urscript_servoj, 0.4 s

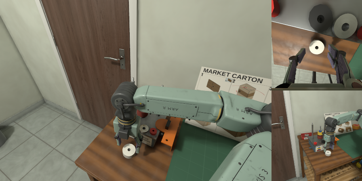R joints 39 105 -79 135 -72 87 90, 509 172 62, 0 0 -100, 13 -99 1, 70. Torso joints 618. Base. Head 22 35. Camera 238 33 544, 76 30 -58, 37 -93 0
servoj([0.6736, 1.8337, -1.3841, 2.3480, -1.2579, 1.5213, 1.5627])
rq_move(106)
set_torso([0.618])
set_base([0.000, 0.000, 0.0000])
set_head([0.3792, 0.6179])

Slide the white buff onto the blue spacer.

servoj([0.6718, 1.8214, -1.4272, 2.3602, -1.2942, 1.4943, 1.5757])
set_base([0.000, 0.000, -0.0001])
set_head([0.3769, 0.6184])
